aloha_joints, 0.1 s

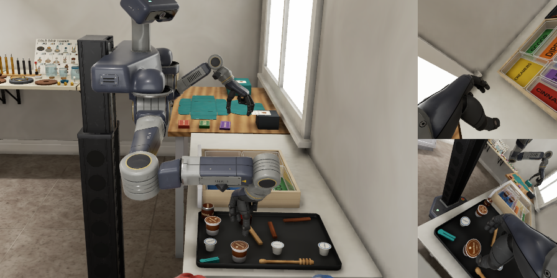R joints 86 75 -86 83 110 -103 -104, 337 -394 891, 0 1 -100, -26 97 1, 61, tips 15 9 124, 23 85 125, 6 85 125, -10 40 66, -21 39 60. L joints 93 62 -58 106 77 -90 -15, 397 420 983, 0 0 -100, -97 26 0, 70, tips 15 -4 124, 24 -89 126, 6 -89 125, -10 -40 66, -21 -39 60. Torso joints 541. Base. Camera 211 -1525 1531, 3 94 -33, 100 -2 2
[1.626, 1.080, -1.012, 1.844, 1.349, -1.563, -0.260, 0.73, 0.015, -0.004, 0.124, 0.024, -0.089, 0.126, 0.006, -0.089, 0.125, -0.010, -0.040, 0.066, -0.021, -0.039, 0.060, 1.503, 1.302, -1.496, 1.448, 1.928, -1.800, -1.811, 0.63, 0.015, 0.009, 0.124, 0.023, 0.085, 0.125, 0.006, 0.085, 0.125, -0.010, 0.040, 0.066, -0.021, 0.039, 0.060, 0.541, 0.000, 0.000, 0.000]

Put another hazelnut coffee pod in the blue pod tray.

[1.627, 1.079, -1.013, 1.844, 1.348, -1.563, -0.261, 0.74, 0.015, -0.004, 0.124, 0.024, -0.089, 0.126, 0.006, -0.090, 0.125, -0.010, -0.040, 0.066, -0.021, -0.039, 0.060, 1.502, 1.286, -1.516, 1.424, 1.901, -1.787, -1.845, 0.63, 0.015, 0.009, 0.124, 0.023, 0.084, 0.125, 0.006, 0.085, 0.125, -0.010, 0.040, 0.066, -0.021, 0.039, 0.060, 0.541, 0.000, 0.000, 0.000]
